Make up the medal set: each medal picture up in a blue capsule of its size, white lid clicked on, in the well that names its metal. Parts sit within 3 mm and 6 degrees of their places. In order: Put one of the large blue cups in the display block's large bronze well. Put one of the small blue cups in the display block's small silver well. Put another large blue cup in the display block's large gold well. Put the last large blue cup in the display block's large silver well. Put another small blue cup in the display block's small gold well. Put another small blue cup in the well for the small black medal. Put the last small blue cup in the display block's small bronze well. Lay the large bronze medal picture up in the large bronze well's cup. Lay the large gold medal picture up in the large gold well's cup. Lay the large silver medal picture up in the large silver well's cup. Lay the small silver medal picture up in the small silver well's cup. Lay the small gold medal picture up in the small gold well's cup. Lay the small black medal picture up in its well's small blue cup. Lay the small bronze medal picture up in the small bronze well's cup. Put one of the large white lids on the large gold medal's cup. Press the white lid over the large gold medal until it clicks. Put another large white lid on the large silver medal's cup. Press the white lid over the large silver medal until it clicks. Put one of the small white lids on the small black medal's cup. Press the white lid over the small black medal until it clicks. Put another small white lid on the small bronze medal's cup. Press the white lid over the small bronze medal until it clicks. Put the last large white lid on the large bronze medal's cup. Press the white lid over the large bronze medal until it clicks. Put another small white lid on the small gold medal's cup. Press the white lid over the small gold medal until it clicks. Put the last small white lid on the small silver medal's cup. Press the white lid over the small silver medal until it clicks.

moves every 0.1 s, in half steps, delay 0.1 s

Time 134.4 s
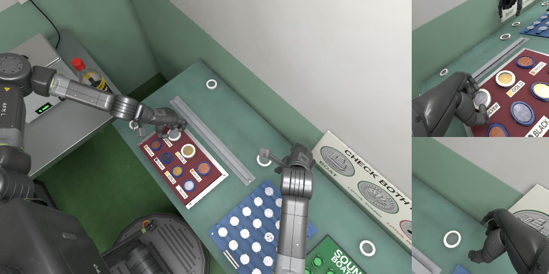C565 R539702322482597516564500577048t515504624i515590624m506543574r490540566l479539559e516660218 L446717353510597477409499458021t516478606i517428607m506456573r490460565l479461559e348636365

L496526495t500501500i500502500e505508502
L494528496t500495499i501506499m500500498r500499498l500500498e505506502
Lt501491499i502510498m500500497r500500497
Li501508499m500500497r500500497
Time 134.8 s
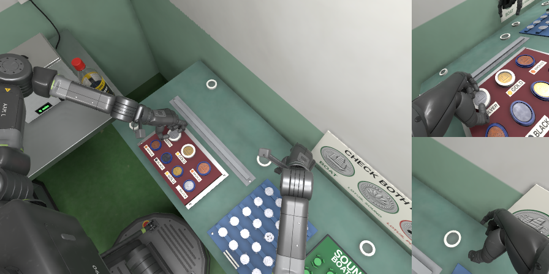C565 R539702322482597516564500577048t515504624i515590624m506543574r490540566l479539559e516660218 L445718353511597477409500458017t517476604i518432605m506456573r490459565l479461558e349636365

Lt501495501i500502500m500500497r500500497l501499498
Lt500498502i499497502m500500497r500500497l501499498
Lt500500503i499495503m500500497l501499498
Lt499502503i499495503m500500497r500500497l500500498
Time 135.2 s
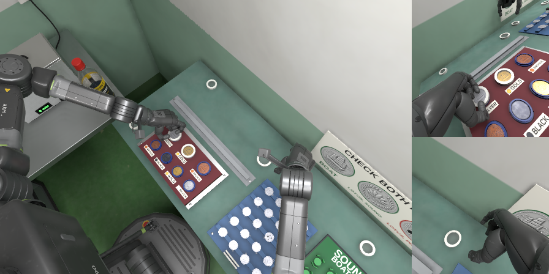C565 R539702322482597516564500577048t515504624i515590624m506543574r490540566l479539559e516660218 L445719352511597477409500458011t518472602i518436604m506456568r490460561l479460555e349636365

Lt499503504i499494504r500499498l500500498
Ll500500499
Lt499503503m500500502r500499501l500500501
Li499495503m500500503r500500502
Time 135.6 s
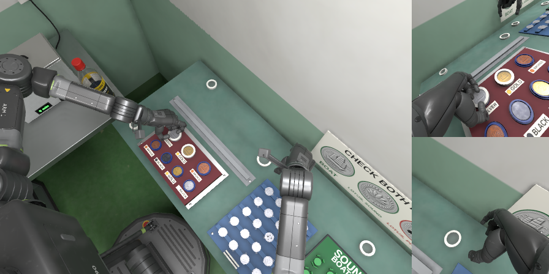C565 R539702322482597516564500577048t515504624i515590624m506543574r490540566l479539559e516660218 L445718352511597478409500458014t517474603i518434605m506456566r490459559l479460554e349636365

Lm500500503r500500503l500501502
L497524499t500502503m500500502l501501502
Lm500500502r500500502
L497522499l500500501
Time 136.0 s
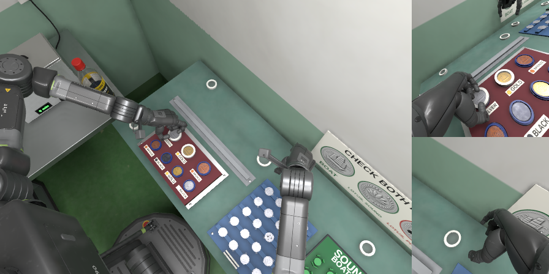C565 R539702322482597516564500577048t515504624i515590624m506543574r490540566l479539559e516660218 L446718352511597478409501458015t517475603i518433605m506456570r490459562l479461556e349636365

L498508501t499503504i498494505m500500502r500500501l500500501
L501490502t498510510i498489509m500500502r500500502l500500502
L501474502500496500500t498515513i498486511m500500503
L502466504500494500500t497515510i498484510r500500502l500500502
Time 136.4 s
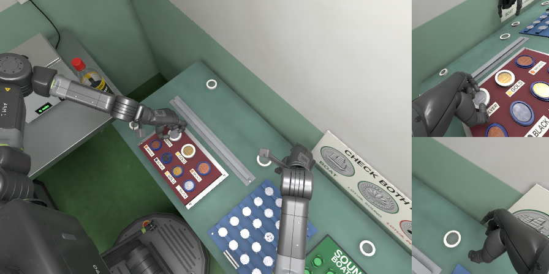C565 R539702322482597516564500577048t515504624i515590624m506543574r490540566l479539559e516660218 L446717353510597477409500458022t516479609i517428611m506456572r490459564l479461558e349636365

L508466514500486500500t498513506i498486506
L520464531500478500500t499505502i499495502r500501501
L530472548500468500500t500501500
L535480559500464500500e529494507
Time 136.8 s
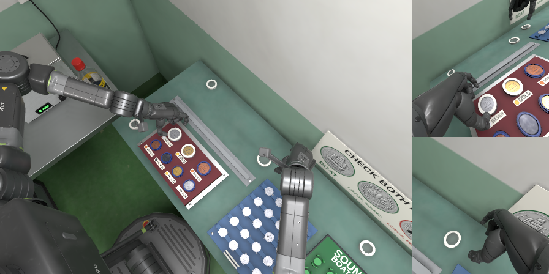C565 R539702322482597516564500577048t515504624i515590624m506543574r490540566l479539559e516660218 L448711357513597479414500448043t514493618i515413619m506456574r490460566l478461559e348634365

L538486562500462500500t501499499i500501499e536494508
L539488564502460499500e543498507
L539492564502460499500e549500507
L539494564502460499500e551502506
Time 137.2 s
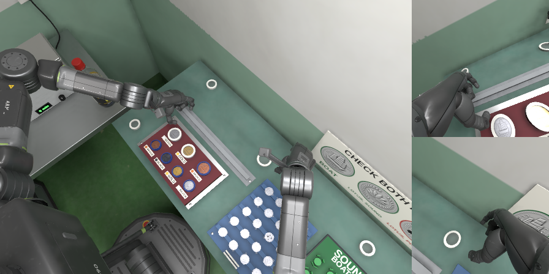C565 R539702322482597516564500577048t515504624i515590624m506543574r490540566l479539559e516660218 L456709370518597482431500428041t515492616i515415618m506456574r490460566l478461559e355634366

L537496565501462502500
L539498564501462502500
L539500564502462499500
L538504562502460499500
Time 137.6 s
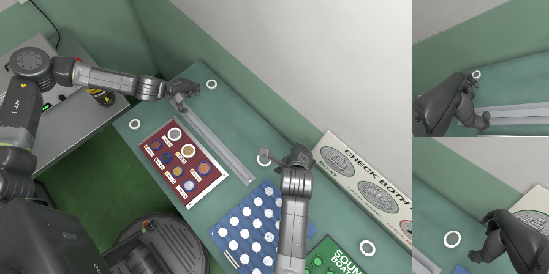C565 R539702322482597516564500577048t515504624i515590624m506543574r490540566l479539559e516660218 L464708383521597487451499413041t515492616i515415618m506456574r490460566l478461559e365634367

L538504562502460499500
L539506564500462500500
L539510564500462500500e574512489
L538512562502462499500e579512485
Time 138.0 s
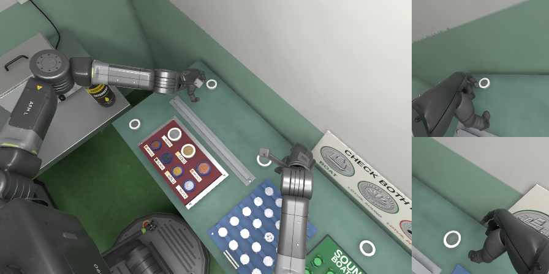C565 R539702322482597516564500577048t515504624i515590624m506543574r490540566l479539559e516660218 L471710396524597493475499403041t515492616i515415618m506456574r490460566l478461559e377637366

L536518556502462499500
L532524554503462501500
L525528542500468500500
L517528528500476500500
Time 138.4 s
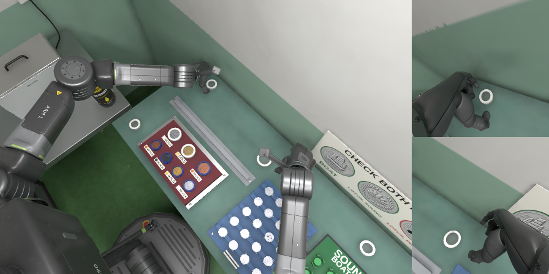C565 R539702322482597516564500577048t515504624i515590624m506543574r490540566l479539559e516660218 L478714407524597500500500400041t515492616i515415618m506456574r490460566l478461559e392640363

L507520512502484499500
hold
hold
L497498499
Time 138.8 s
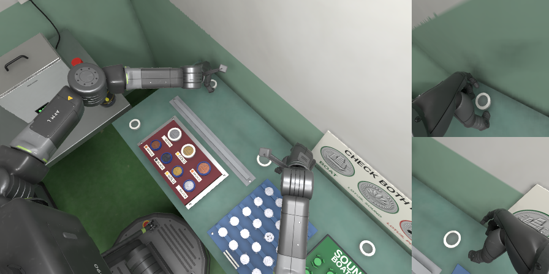C565 R539702322482597516564500577048t515504624i515590624m506543574r490540566l479539559e516660218 L480718410525597502509500400041t515492616i515415618m506456574r490460566l478461559e399644360

hold
L498504501t500496495i501505494
L499520498t500495493i500505493
L497534499t501495493i501505493
L499534498t501496495i501504495
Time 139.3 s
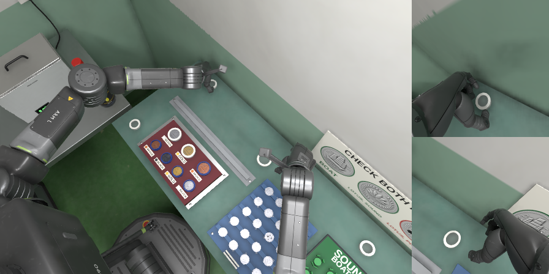C565 R539702322482597516564500577048t515504624i515590624m506543574r490540566l479539559e516660218 L480719410525597502509500400035t515488612i515419613m506456574r490460566l478461559e399645360

L499524498t501496497i501504497
Lt501495498i501504499
Li500505500
L497498499t500495500i500505500
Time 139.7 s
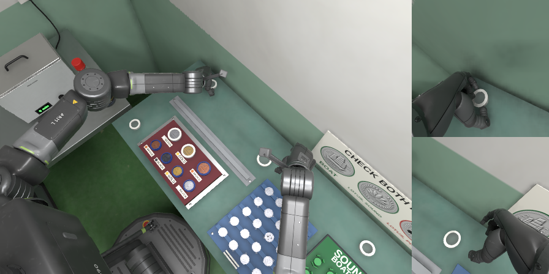C565 R539702322482597516564500577048t515504624i515590624m506543574r490540566l479539559e516660218 L480725410525597502509500400028t516483607i516424608m506456574r490460566l478461559e400649358

Lt500498500i500501500
Lt500498499i501502499m500500499r500500499l501500499
Lm500500497r500500497l501500498
L499494498t500498499i500504499l500500497
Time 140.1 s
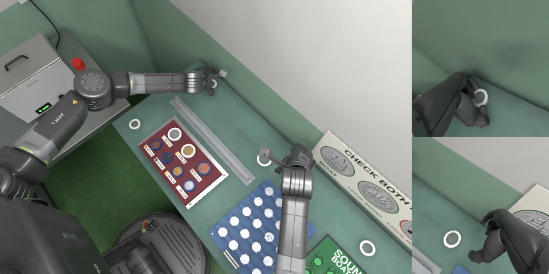C565 R539702322482597516564500577048t515504624i515590624m506543574r490540566l479539559e516660218 L480725410525597502509500400025t516481607i517426608m506456573r490460565l479461559e400649358

L498486496500502500500m500500497r500500497
L498468496m500500497l500500498e496480506
L493454488500506500500e480466513
L482444464500512500500m500500498r500499498l500499498
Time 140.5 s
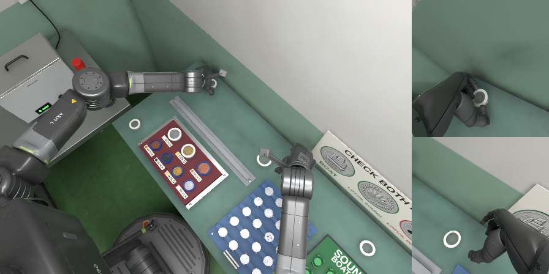C565 R539702322481597516564500577048t515504624i515590624m506543574r490540566l479539559e516660218 L480722410525597502508500400024t517480606i516427608m506456569r490460562l479461556e399645360

L466446438500518500500
L457452416500522500500
L450464406500524500500e422466521
L449474400498526501500e426472515
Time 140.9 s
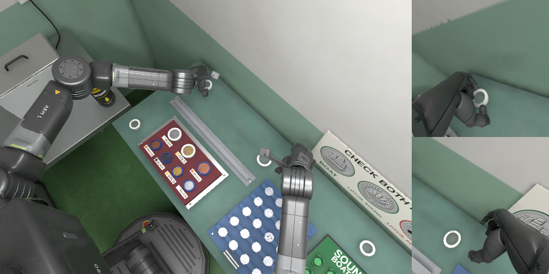C565 R539702322481597516564500577048t515504624i515590624m506543574r490540566l479539559e516660218 L475713400525597500498501400024t517480606i516427608m506456568r490459560l478460554e388639364

L449480398498526501500e431480511
L448484396498524501500e440488507
L447490394498524501500e445490504
L448492396500526500500
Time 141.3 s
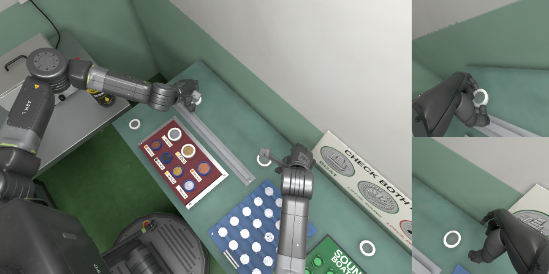C565 R539702322481597516564500577048t515504624i515590624m506543574r490540566l479539559e516660218 L463709378524597495480500402024t517480606i516427608m506456568r490459560l478460554e372634367

L448494396500526500500
L447498394498526501500
L447502394498524501500e462506499
L448504396498524501500e473502499
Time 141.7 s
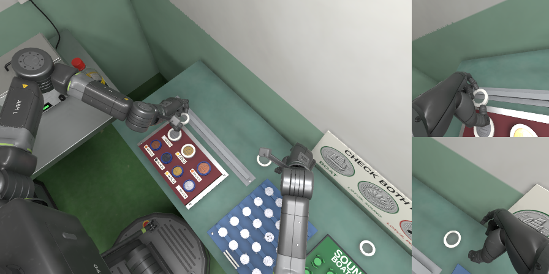C565 R539702322481597516564500577048t515504624i515590624m506543574r490540566l479539559e516660218 L455708361523597492466500406024t517480606i516427608m506456568r490459560l478460554e364635367

L449508398500524500500
L450512402500524500500
L457518412500522500500
L465524430498520501500
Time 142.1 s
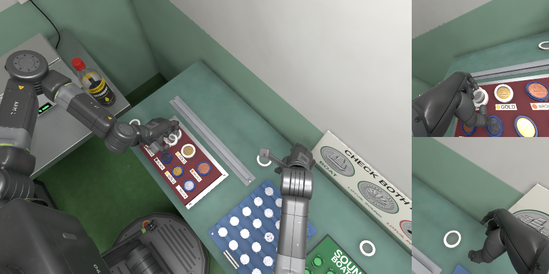C565 R539702322481597516564500577048t515504624i515590624m506543574r490540566l479539559e516660218 L444710339522597488450501414024t517480606i516427608m506456568r490459560l478460554e359638366

L477524453498514501500
L488516477
L496506491500502500500
hold
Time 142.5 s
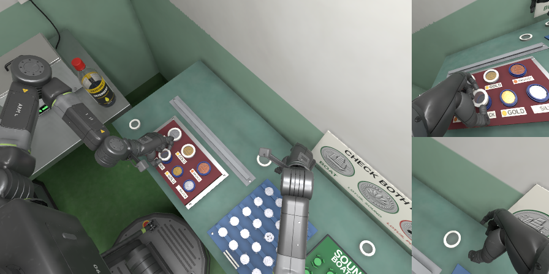C565 R539702322482597516564500577048t515504624i515590624m506543574r490540566l479539559e516660218 L440714331520597486443500418024t517480606i516427608m506456568r490459560l478460554e359641366

hold
L499508498e509498500
L501518497
L501522497
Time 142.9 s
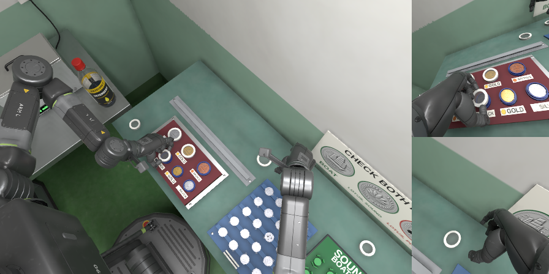C565 R539702322482597516564500577048t515504624i515590624m506543574r490540566l479539559e516660218 L440716331520597486443500418024t517480606i516427608m506456568r490459560l478460554e360641366

L499518498
L498512501
L499508498
L499504498
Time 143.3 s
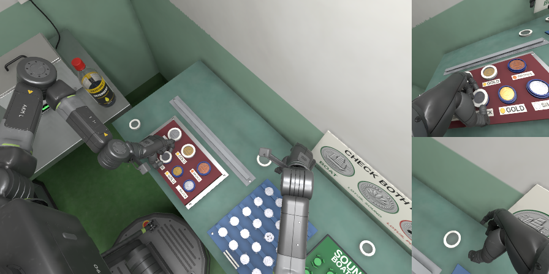C565 R539702322482597516564500577048t515504624i515590624m506543574r490540566l479539559e516660218 L440719331520597486443500418024t517480606i516427608m506456568r490459560l478460554e361643366

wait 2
Lt500499500i500502499
L499500498t499500500i500501500
Lt499501500i500499500
L499498498t498502500i500498500
L499488498t498502501i500497500
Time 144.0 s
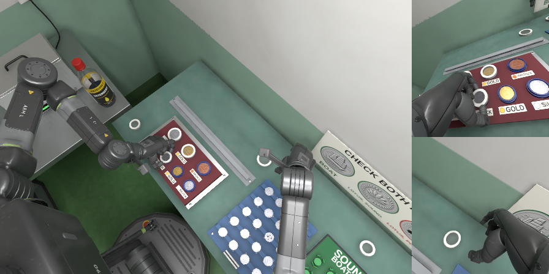C565 R539702322482597516564500577048t515504624i515590624m506543574r490540566l479539559e516660218 L440719331520597486443500418025t516481606i516426608m506456568r490459560l478460554e361643366

L499480498t499502501
L499480498t501501500m500500501r500500501l500500501
Lm500500503r500500502l500501502
Lm500500505r500500504l501502503
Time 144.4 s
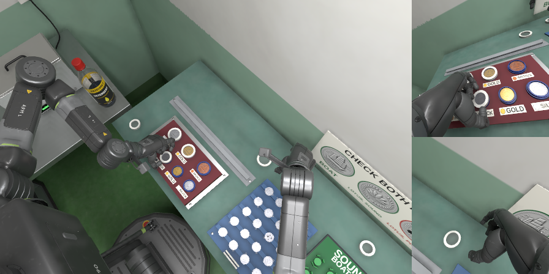C565 R539702322482597516564500577048t515504624i515590624m506543574r490540566l479539559e516660218 L440717331520597486443500418028t515483607i516423608m506456569r490459561l478460555e360642366

Lr500500504l501501503
Lm500500503r500500502
Lt500495500i500505500m500500502r500500502l500500502
L499496498
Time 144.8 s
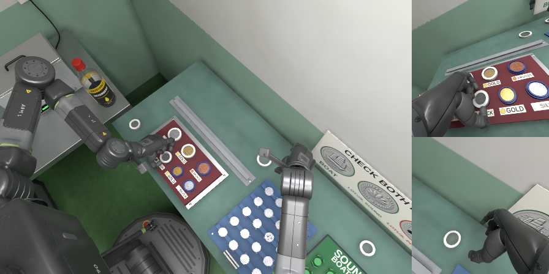C565 R539702322482597516564500577048t515504624i515590624m506543574r490540566l479539559e516660218 L440717331520597486443500418028t516483607i516423608m506456573r490459564l479461558e360642366

Lt501495500i501505500
Li501505500
hold
Lt500499500i500503500
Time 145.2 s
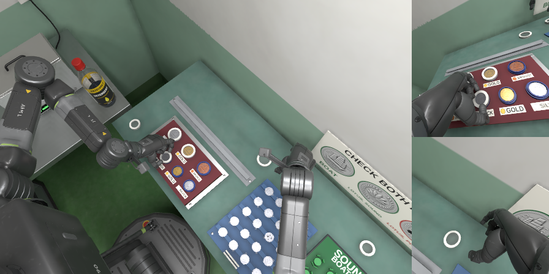C565 R539702322482597516564500577048t515504624i515590624m506543574r490540566l479539559e516660218 L440717331520597486443500418019t517477607i517430608m506456574r491460566l479461559e360642366

L499504498t500500499i500503499m500500499
L499514498i500501500m499500500
L498522496t500499500i500502500m499500500
L496524495t500494499i501505498m500500498r500500498l500499499
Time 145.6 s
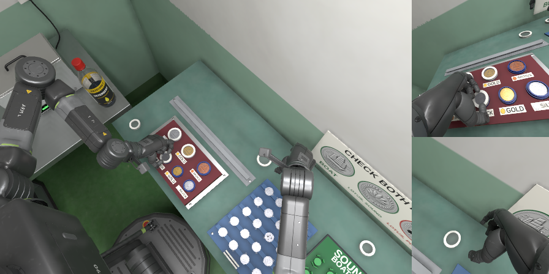C565 R539702322482597516564500577048t515504624i515590624m506543574r490540566l479539559e516660218 L440718331521597486443500418017t517477605i517433607m506456574r491460566l479461559e360643366

L495528493t500490498i501509497m501500497r500500497l501500497
Lt500490498i501510497m501500497l501500497
Li501506499m500500497r499500497l501500497
Lt501495502i500500502m500500497r499500497
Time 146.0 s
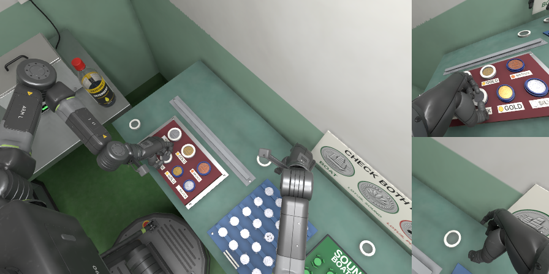C565 R539702322482597516564500577048t515504624i515590624m506543574r490540566l479539559e516660218 L440719330521597486442501418008t517472602i519440603m506457571r491460563l479461557e360644366

Lt500498503i499496503m500500497l500500498
L500516504t500500504i499496504r500500498l500500498
L501502508t499506508i498492507m500500501r500499500l501500500e504492500
L502484510t497514512i497485510m500500504r500500503l500500503
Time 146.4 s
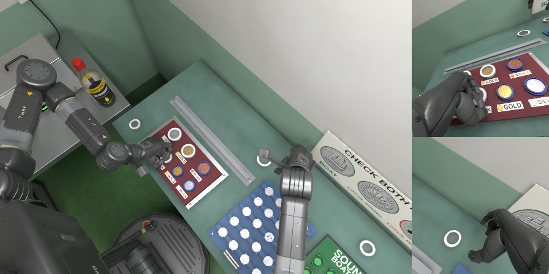C565 R539702322482597516564500577048t515504624i515590624m506543574r490540566l479539559e516660218 L439719330521597486442501418003t518467602i519441603m506457568r490460560l479461554e360644366

L500468511501500502500t498522513i496476512m500500506r500500504
L490458511t497520509i498480508m500500505r500500504l500501503
L465456531500502500500t496519505i499485505r500500502l500500502
L441462554500504500500t497507502i500495502r500500502l500500502
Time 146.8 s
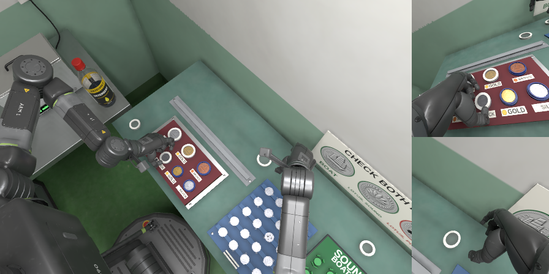C565 R540702322481597516564500577048t515504624i515590624m506543574r490540566l479539559e516660218 L439713333520597486442500418037t515488616i515417617m506457574r490460564l479461558e354639366

L422476576500506500500t499501500i500500501
L417486585500506500500i500502500
L415496590500506500500t502498499
L415506590500506500500
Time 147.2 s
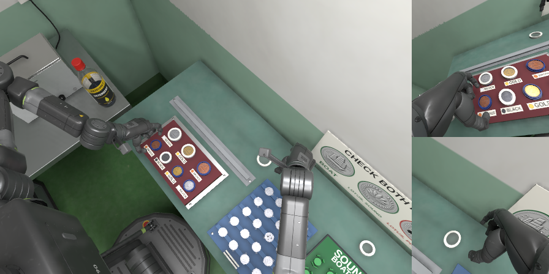C565 R539702322482597516564500577048t515504624i515590624m506543574r490540566l479539559e516660218 L424709347519597485440500420041t514492617i515414618m506457574r490460566l478461559e325637355

L418516586500506500500t501500500
L424526579502506499500
L440536561
L460540539500504500500
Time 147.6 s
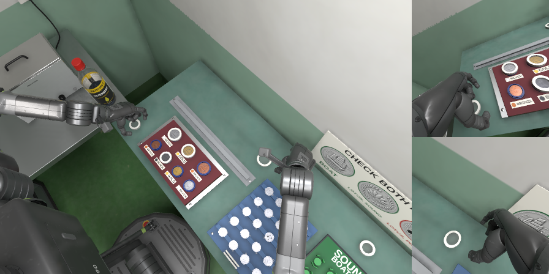C565 R539702322482597516564500577048t515504624i515590624m506543574r490540566l479539559e516660218 L411712362519597484437500422041t515492617i515415618m506457574r490460566l478461559e312637345

L479528518
L494510507
L500500500
L501498497
